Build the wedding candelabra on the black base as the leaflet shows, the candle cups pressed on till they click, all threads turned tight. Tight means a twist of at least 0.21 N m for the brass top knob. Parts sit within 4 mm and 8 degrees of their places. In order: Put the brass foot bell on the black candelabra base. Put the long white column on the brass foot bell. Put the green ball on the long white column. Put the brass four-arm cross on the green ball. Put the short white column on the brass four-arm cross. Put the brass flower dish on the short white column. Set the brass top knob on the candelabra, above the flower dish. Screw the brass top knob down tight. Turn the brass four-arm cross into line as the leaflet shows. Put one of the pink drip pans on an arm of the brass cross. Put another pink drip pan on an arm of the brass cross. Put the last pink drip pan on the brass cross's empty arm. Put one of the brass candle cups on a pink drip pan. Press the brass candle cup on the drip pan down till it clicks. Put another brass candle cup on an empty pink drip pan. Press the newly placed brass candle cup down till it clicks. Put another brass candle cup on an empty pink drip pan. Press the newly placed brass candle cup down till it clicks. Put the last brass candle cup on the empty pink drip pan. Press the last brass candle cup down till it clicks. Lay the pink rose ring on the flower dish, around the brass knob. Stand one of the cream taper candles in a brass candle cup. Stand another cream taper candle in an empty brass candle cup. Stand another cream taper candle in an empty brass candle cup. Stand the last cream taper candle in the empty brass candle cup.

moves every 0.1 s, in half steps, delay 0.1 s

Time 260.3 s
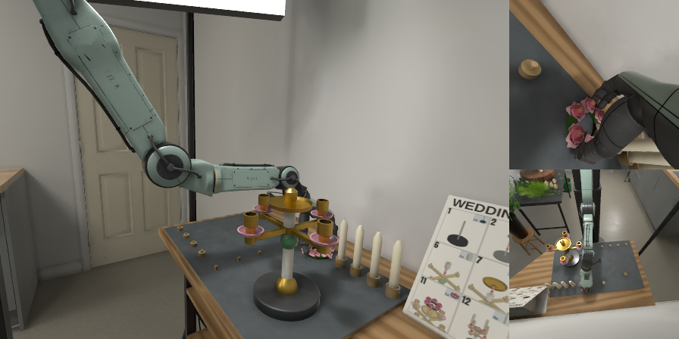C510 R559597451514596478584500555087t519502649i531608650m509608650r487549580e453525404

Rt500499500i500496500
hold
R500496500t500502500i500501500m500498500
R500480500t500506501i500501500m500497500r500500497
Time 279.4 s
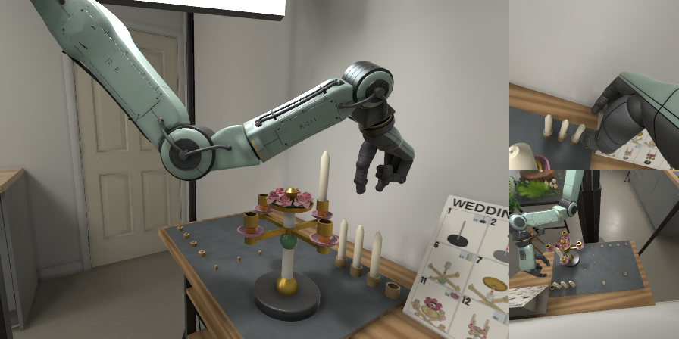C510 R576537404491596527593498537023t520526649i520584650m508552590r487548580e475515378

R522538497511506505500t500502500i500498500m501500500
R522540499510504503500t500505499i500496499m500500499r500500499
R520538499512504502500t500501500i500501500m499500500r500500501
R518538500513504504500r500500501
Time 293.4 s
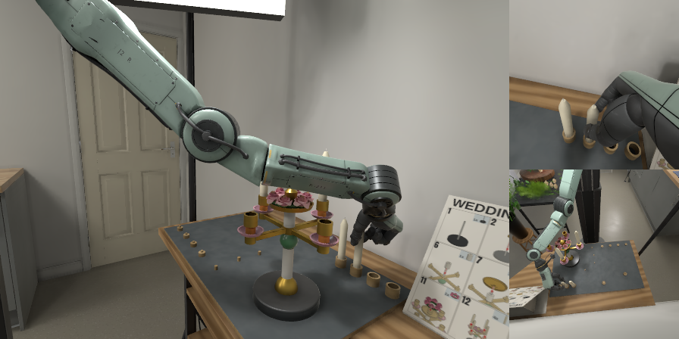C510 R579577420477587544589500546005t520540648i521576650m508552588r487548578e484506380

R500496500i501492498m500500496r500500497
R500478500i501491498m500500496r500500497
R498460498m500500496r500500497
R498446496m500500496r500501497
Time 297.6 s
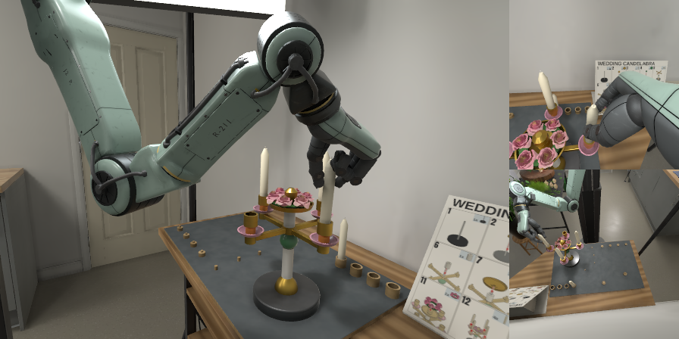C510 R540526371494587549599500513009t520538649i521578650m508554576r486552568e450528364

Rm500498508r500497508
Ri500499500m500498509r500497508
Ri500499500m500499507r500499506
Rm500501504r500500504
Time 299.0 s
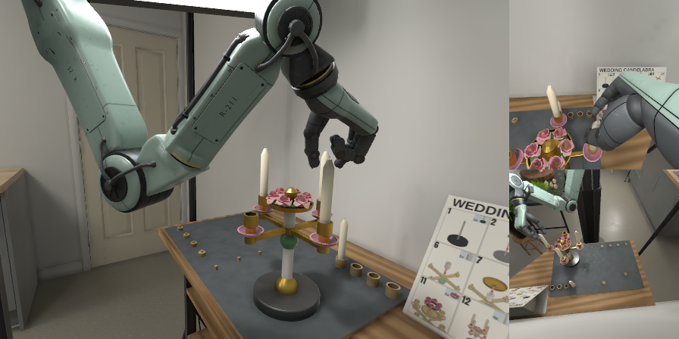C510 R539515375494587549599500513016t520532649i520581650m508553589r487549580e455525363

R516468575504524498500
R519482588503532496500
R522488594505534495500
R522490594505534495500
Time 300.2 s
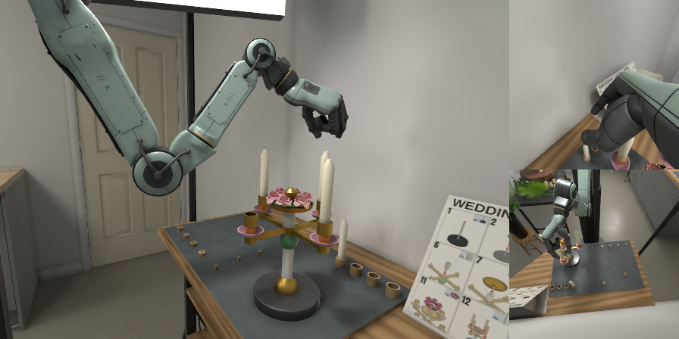C510 R553506429536580547583495445020t520529649i520583650m508553589r487549580e451528396

R494574529505534495500
R491584521505536495500
R492590513505536495500
R495592509506534497500
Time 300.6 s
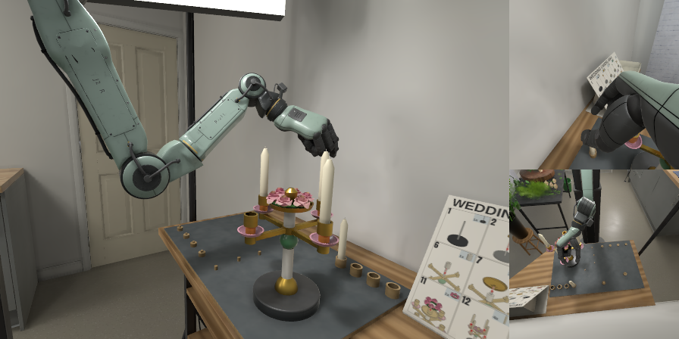C510 R553521436551577539565495424020t520529649i520583650m508553589r487549580e440531399

R499590506506534497500
R502588502506534497500
R506586499505534495500
R508586497505536495500
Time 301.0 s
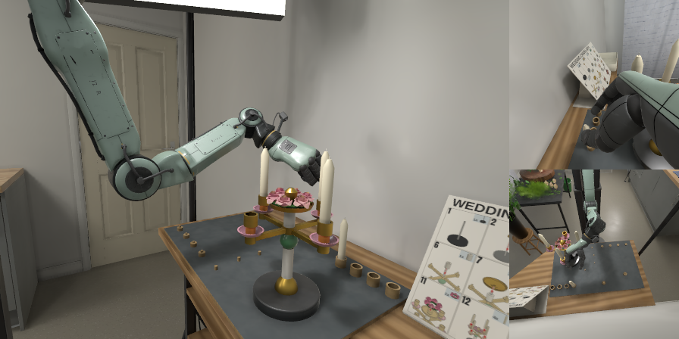C510 R553541436562574527543497410020t520529649i520583650m508553589r487549580e436532400

R512586496506534497500
R517586494504532498500
R523572493504524498500
R527550492502512500500
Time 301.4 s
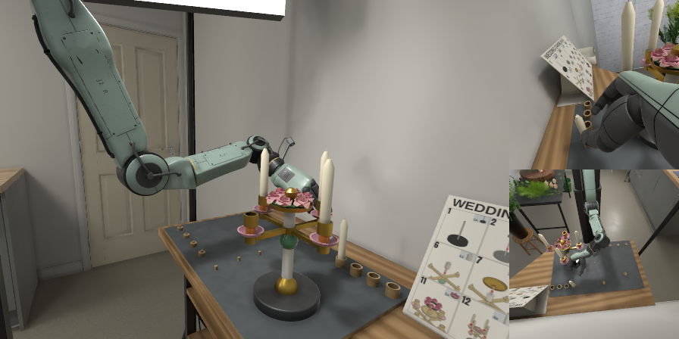C510 R556561435569571512519499402020t520529649i520583650m508553589r487549580e440530405

R519528493
hold
R500500500
hold
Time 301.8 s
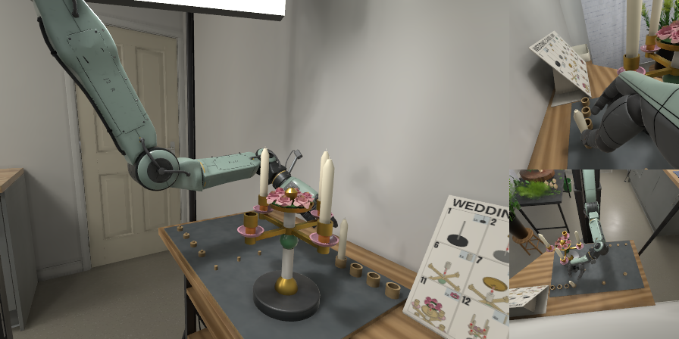C510 R560568434570571509513500401020t520529649i520583650m508553589r487549580e444528407

hold
R508508499
R520518497
R528526494500502500500
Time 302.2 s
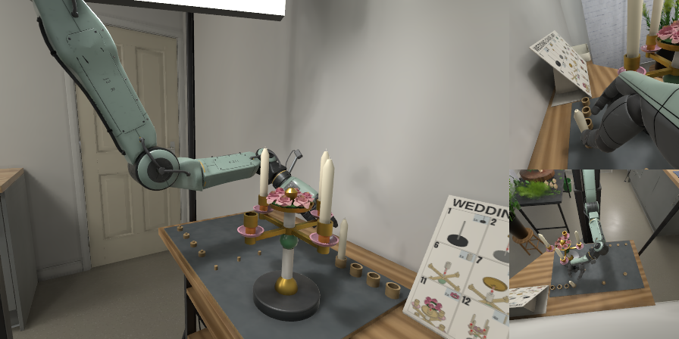C510 R561569434570571509513500401020t520529649i520583650m508553589r487549580e445528407

R531530494
R531530494
R528524494t500502500i500498500
R518516496t500505500i501495500
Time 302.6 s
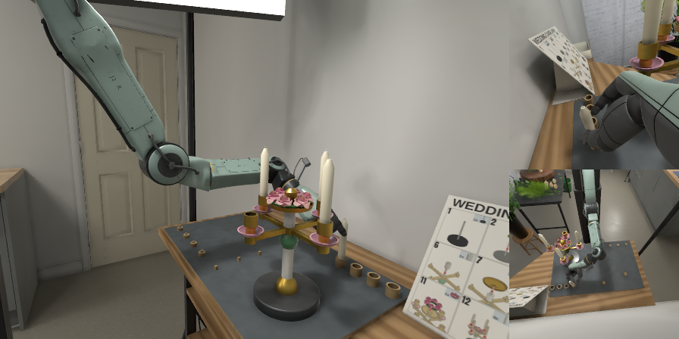C510 R568575432570571509512500401020t520529649i520583650m508553589r487549580e451525409

R508508497t500506500i501494500
Rt500505500i501494500
Rt500504500i500494500
Rt500504500i500494500
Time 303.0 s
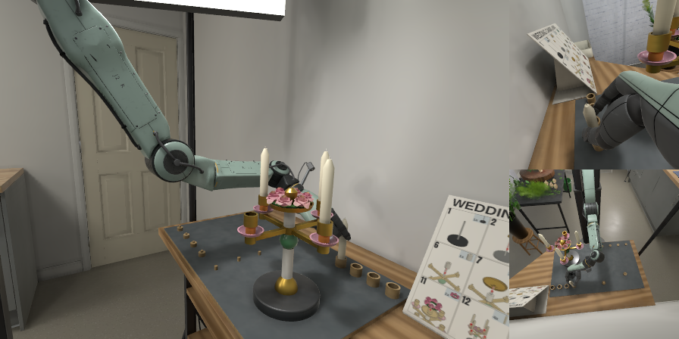C510 R570577432570571509513500401012t520534649i521577650m508553589r487549580e453524410

Rt499504500i500494500
Rt499501499i500498499
Rt500505498i501495498m500500499r500500499
Rt501509498i502491497m500500496r500500496
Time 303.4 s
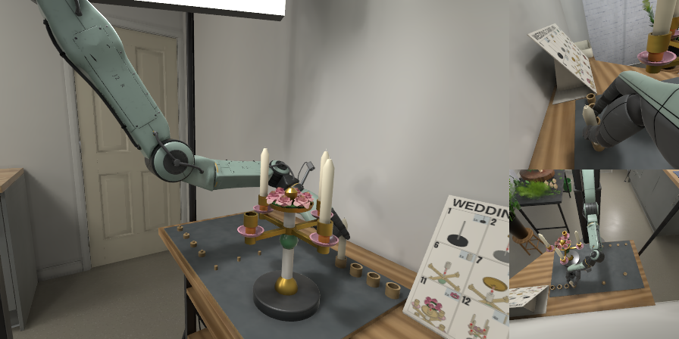C510 R570577432570571509513500401008t519536649i521573651m508553589r487549580e453524410

Rt501510497i501490497
Ri501490497m500500496r500500496
Rt501510497m500500496r500500497
Rm500500496r500500497
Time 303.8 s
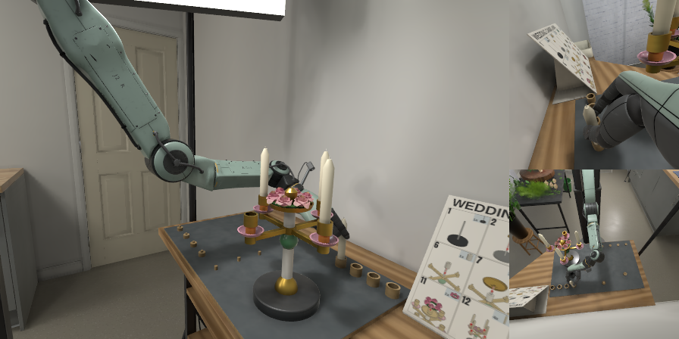C510 R570577432570571509513500401006t519537648i521572650m508553585r487549576e453524410

Rm500500496r500500497
Rm500500496r500501497
R500484500
R500462500m500500497r500501497
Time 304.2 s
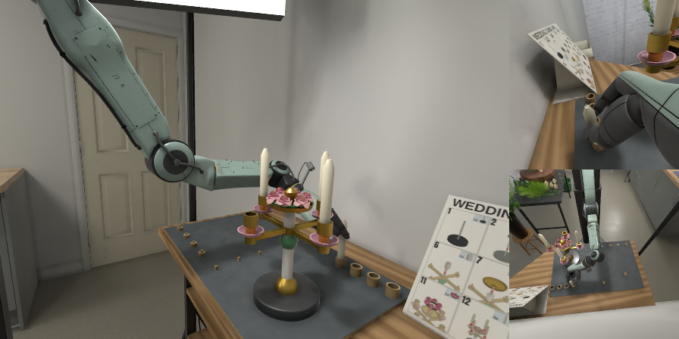C510 R570577432570571509513500401006t519537648i521572650m508553580r487549572e453524410

R496444501500498502500m500501497r500501497
R492436503500494502500
R481432512500488500500
R471430522500478498500r500501499
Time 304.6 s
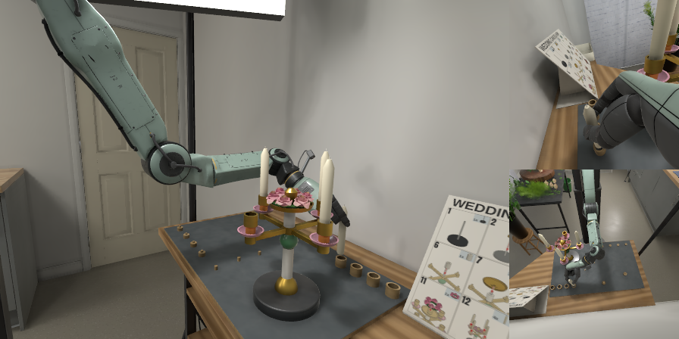C510 R569566432569571511515500401007t519537648i521572650m509554576r486551568e451525409

R461428527500472500500
R456420532500468500500
R454416534500464498500
R453416530500464498500
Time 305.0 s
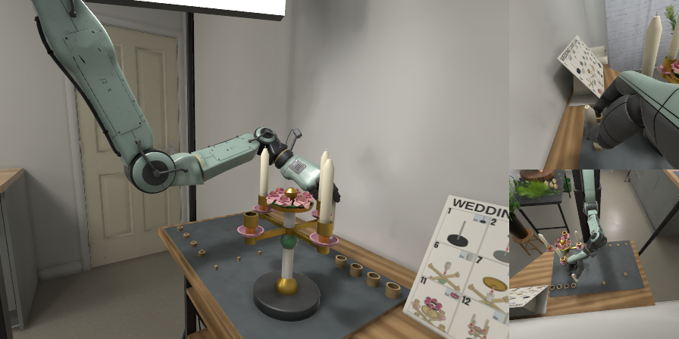C510 R561550439566572524534500406007t519537648i521572650m509554576r486552568e442530404

R452418520502464500500
R452422504502464500500
R452430484500462500500
R451440462500462500500
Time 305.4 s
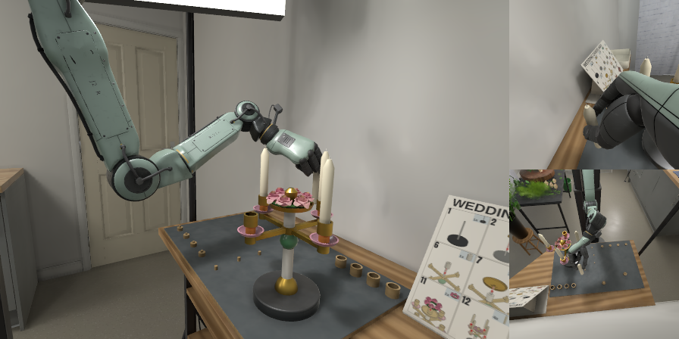C510 R550532444557571541558501419007t519537648i521572650m509554576r486552567e434533399

R451446446500464500500
R453454431502464500500
R454460425502464500500
R456464427500468500500
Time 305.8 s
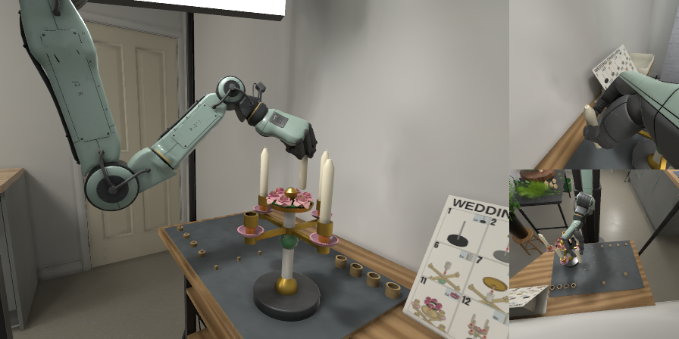C510 R538519433543571556579501438007t519537648i521572650m509554576r486552567e427535389

R459464433500470500500t502509498
R462466438500472500500
R464470440500472500500
R464472438500472502500
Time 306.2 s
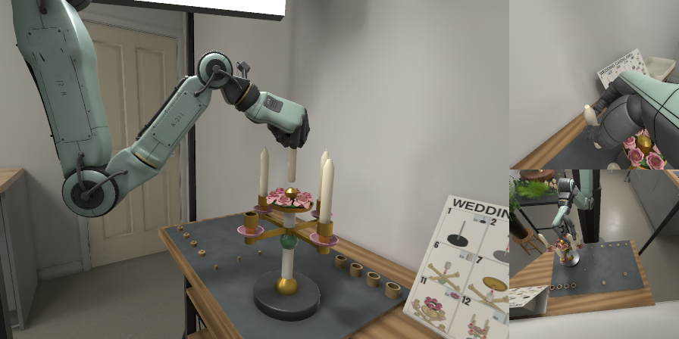C510 R528511418530571564591500458007t520537648i521572650m509554576r486552567e424536384

R464474436500474502500
R463480434498474500500
R461490432498476500500
R459504429500478502500
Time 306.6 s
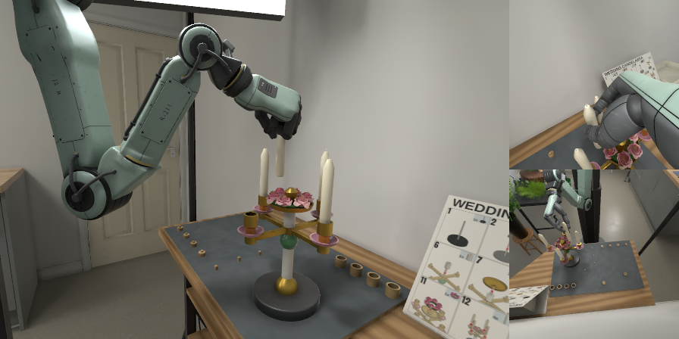C510 R519505405516571569597499478007t520537648i521572650m509554576r486552567e427536379

R458518425501480504500
R458538423501486504500
R458552425500490502500
R464548440500494502500
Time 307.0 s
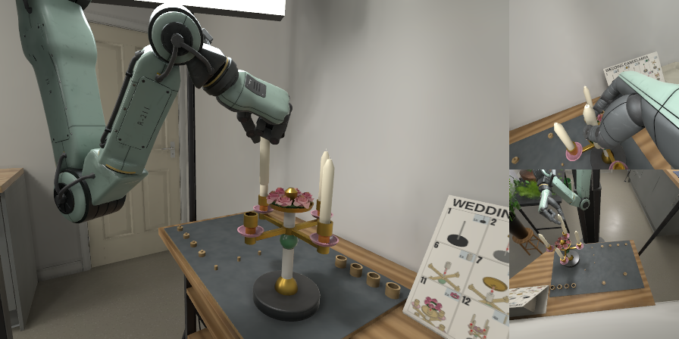C510 R509509389506571570600499492007t520537648i521572650m509554576r486552567e425536375

R477536459500496502500
R489522479
hold
hold
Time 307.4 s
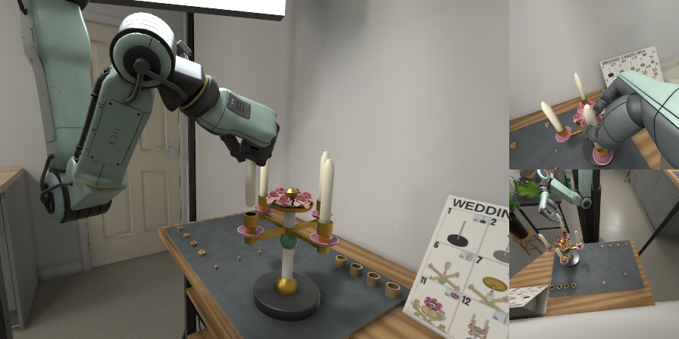C510 R503516379504571571600499495007t520537648i521572650m509554576r486552567e419536376

R502502500
R500502498
R501512496
R503524494
